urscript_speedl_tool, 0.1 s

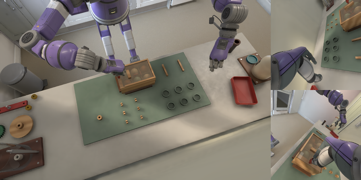R -119 689 383, 0 100 -1, 96 0 30, 0, tips 15 38 124, 16 55 126, 6 43 74, -10 40 66. L 348 648 394, 26 95 -17, 53 0 85, 25, tips 16 -19 124, 15 -74 125, 6 -43 74, -10 -40 66. Base. Camera 825, -4 92 39, 100 4 0

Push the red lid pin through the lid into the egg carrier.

speedl(in_tool([0.000, 0.000, 0.000, 0.00, 0.00, 0.00]), a=5) # right
rq_move(255) # right
set_thumb([0.000, 0.012, 0.000]) # right
set_index([0.000, 0.000, 0.000]) # right
set_middle([0.000, 0.000, 0.000]) # right
set_ring([0.000, 0.000, 0.000]) # right
speedl(in_tool([0.000, 0.000, 0.000, 0.00, 0.00, 0.00]), a=5) # left
rq_move(189) # left
set_thumb([0.000, 0.000, 0.000]) # left
set_index([0.000, 0.000, 0.000]) # left
set_middle([0.000, 0.000, 0.000]) # left
set_ring([0.000, 0.000, 0.000]) # left
set_base([0.000, 0.000, 0.00])
